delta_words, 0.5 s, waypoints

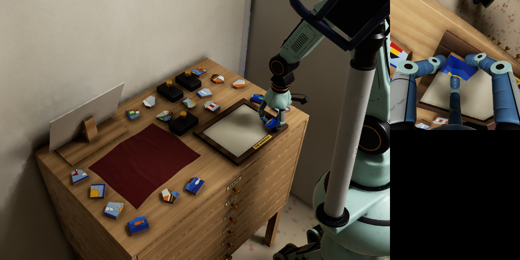R 289 995 1104, 0 100 0, -70 0 -71, 36, tips 0 -25 146, 23 13 147, -23 13 147. Base. Camera 1027, 0 69 73, 100 0 0

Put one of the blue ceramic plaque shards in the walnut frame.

R right 0 open 8t500496500i504502500m497502500
